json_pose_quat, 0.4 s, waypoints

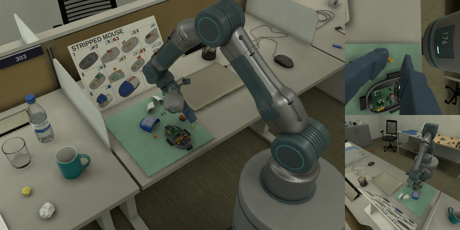R 459 50 64, -51 -29 -81, -85 31 42, 26. Base. Camera -283 645 981, 60 -41 -69, -58 -81 -3
{"arm": {"position": [0.459, 0.050, 0.064], "rotation": [0.304, 0.585, -0.750, -0.042], "gripper": 0.026}, "base": [0.000, 0.000, 0.000]}

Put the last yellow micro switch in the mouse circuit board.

{"arm": {"position": [0.451, 0.045, 0.050], "rotation": [0.438, 0.407, -0.799, 0.060]}}
